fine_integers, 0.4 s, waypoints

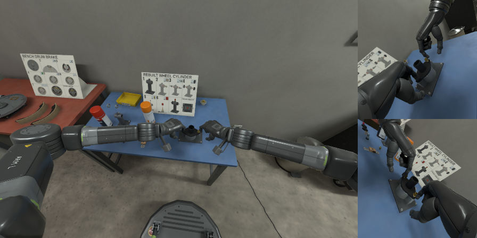R 521 -75 61, 21 19 -96, 70 65 29, 20, tips 15 21 125, 15 70 125, 6 44 75, -10 40 66, -21 39 60. L 512 58 62, 22 -20 -96, -69 66 -29, 20, tips 15 -21 125, 16 -69 125, 6 -44 74, -10 -40 66, -22 -39 59. Base. Head 7 40. Camera 160 10 612, 63 9 -77, 12 -99 -2
52063,-7450,6087,12042,27427,4021,2048,1493,2122,12490,1532,6989,12484,642,4350,7455,-978,4035,6618,-2068,3909,5985,51213,5841,6190,-11848,27486,-4092,2030,1495,-2122,12490,1566,-6937,12533,644,-4368,7408,-996,-3980,6609,-2153,-3884,5912,0,0,0,1185,7063

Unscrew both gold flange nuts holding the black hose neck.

52926,-6521,6150,12022,27443,4036,2231,1485,2121,12489,1436,7370,12577,633,4287,7461,-988,4073,6588,-2114,3910,5970,52254,5024,6237,-11855,27478,-4085,2225,1485,-2121,12489,1465,-7369,12531,634,-4379,7360,-1001,-3971,6609,-2103,-3888,5984,0,3,0,1159,7071
